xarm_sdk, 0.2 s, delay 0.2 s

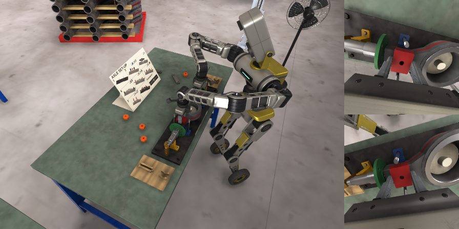R 322 -173 965, 3 -3 -100, 73 69 0, 48. L 518 11 962, 0 0 -100, -72 -69 0, 48. Base. Camera 878 791 1933, -24 -63 -74, -94 35 1
right.set_servo_cartesian([321.6, -173.0, 964.6, 179.9, 2.2, 133.4])
right.set_gripper_position(369)
left.set_servo_cartesian([517.6, 10.7, 962.3, -179.9, 0.1, -46.3])
left.set_gripper_position(369)
base.move(0.0, 0.0, 0.0)

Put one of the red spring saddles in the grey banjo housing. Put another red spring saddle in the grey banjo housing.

right.set_servo_cartesian([320.7, -172.7, 957.6, 180.1, 1.8, 133.4])
right.set_gripper_position(290)
left.set_servo_cartesian([516.6, 11.1, 955.3, -180.1, -0.6, -46.8])
left.set_gripper_position(292)
